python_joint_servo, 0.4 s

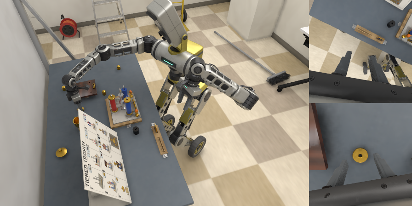R joints 91 34 -97 48 -85 86 -151, 591 -324 42, 0 0 -100, 26 97 0, 61. L joints 120 73 -73 120 -67 109 37, 333 287 293, 28 -9 -95, -29 -96 0, 42. Torso joints 274. Base. Camera 943 733 1106, -47 -49 -73, -69 72 -4
right.servo_j([1.587, 0.599, -1.690, 0.845, -1.489, 1.497, -2.635])
right.gripper.move(0.061)
left.servo_j([2.092, 1.266, -1.270, 2.093, -1.173, 1.910, 0.644])
left.gripper.move(0.042)
torso.move(0.274)
base.move(0.000, 0.000, 0.000)

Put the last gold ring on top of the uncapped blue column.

right.servo_j([1.541, 0.591, -1.693, 0.827, -1.497, 1.452, -2.644])
